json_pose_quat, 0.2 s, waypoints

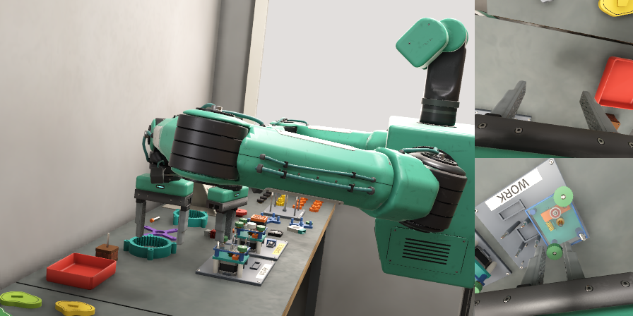R 496 -54 84, 0 -1 -100, 31 95 -1, 26. L 578 162 128, 0 0 -100, 100 0 0, 80. Base. Camera 156 1282 493, 23 -96 -15, -96 -25 10
{"right": {"position": [0.496, -0.054, 0.084], "rotation": [0.002, 0.159, 0.987, -0.005], "gripper": 0.026}, "left": {"position": [0.578, 0.162, 0.128], "rotation": [0.000, -0.707, -0.707, -0.002], "gripper": 0.080}, "base": [0.000, 0.000, 0.000]}

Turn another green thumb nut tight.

{"right": {"position": [0.496, -0.055, 0.084], "rotation": [0.001, -0.107, 0.994, -0.005]}, "left": {"rotation": [0.001, -0.707, -0.707, -0.002]}}
